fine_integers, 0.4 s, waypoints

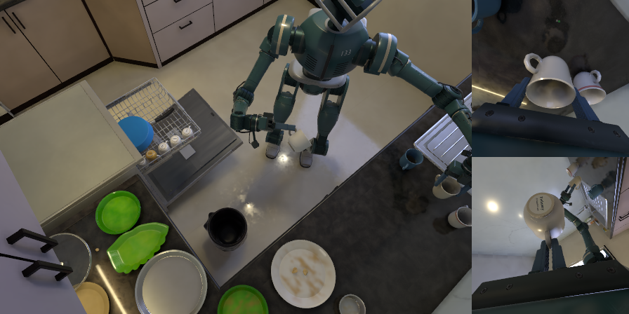R 502 -85 1165, -5 99 11, -48 7 -87, 8. L 498 594 967, 32 -9 -94, 30 95 1, 76. Base. Camera 1131 -136 2158, -42 -11 -90, -26 97 0
50168,-8533,116503,-14425,3327,4428,770,49833,59401,96700,4285,27668,-550,7625,0,0,0

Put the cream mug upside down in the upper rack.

50135,-8536,116540,-14411,3309,4416,29,48942,56485,103975,5027,27550,-687,6629,-7,-10,0
